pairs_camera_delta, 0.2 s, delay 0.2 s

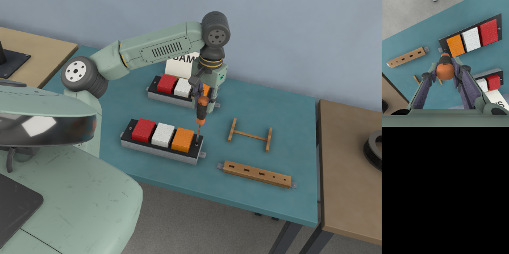R 38 -69 1034, -9 70 70, -81 -47 36, 31. Base. Camera 894, 10 -71 -70

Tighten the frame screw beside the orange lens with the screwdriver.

position x=+2 y=-3 z=-4 rotation rx=-2.1 ry=+13.7 rz=+13.7 grip=-31 | base forward=+0 left=+0 turn_left=+0.0
